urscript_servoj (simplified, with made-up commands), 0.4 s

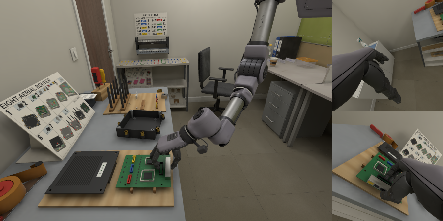R joints 13 -3 54 -54 -48 81, 541 -324 898, 10 -13 -99, 64 -75 16, 35, tips 15 21 124, 23 71 125, 5 71 125, -11 40 63, -27 38 57. L joints 9 12 127 20 -98 -3, 470 280 1172, 0 0 -100, -97 26 0, 96, tips 15 12 123, 26 -106 124, 5 -106 125, -16 -106 122, -40 -102 103. Torso joints 678. Base. Camera 869 -5 1366, -65 -60 -47, -66 75 -3
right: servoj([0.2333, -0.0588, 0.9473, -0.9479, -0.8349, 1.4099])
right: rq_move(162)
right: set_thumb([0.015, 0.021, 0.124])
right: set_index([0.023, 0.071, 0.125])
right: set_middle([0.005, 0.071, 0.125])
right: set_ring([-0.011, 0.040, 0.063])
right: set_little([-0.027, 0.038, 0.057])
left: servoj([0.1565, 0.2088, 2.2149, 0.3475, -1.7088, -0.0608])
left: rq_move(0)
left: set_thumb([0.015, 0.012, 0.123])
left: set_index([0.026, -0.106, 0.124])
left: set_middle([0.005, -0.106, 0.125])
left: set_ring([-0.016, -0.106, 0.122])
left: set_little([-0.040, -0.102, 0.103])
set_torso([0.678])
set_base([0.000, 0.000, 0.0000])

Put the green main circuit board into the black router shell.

right: servoj([0.1459, -0.0153, 1.1567, -0.8211, -0.9014, 1.2781])
right: rq_move(201)
right: set_thumb([0.019, 0.056, 0.112])
right: set_index([0.021, 0.052, 0.120])
right: set_middle([0.005, 0.055, 0.119])
right: set_ring([-0.011, 0.040, 0.059])
right: set_little([-0.027, 0.038, 0.055])
left: servoj([0.1566, 0.2072, 2.2150, 0.3464, -1.7091, -0.0615])
left: set_index([0.026, -0.105, 0.124])
set_base([0.000, 0.000, 0.0001])
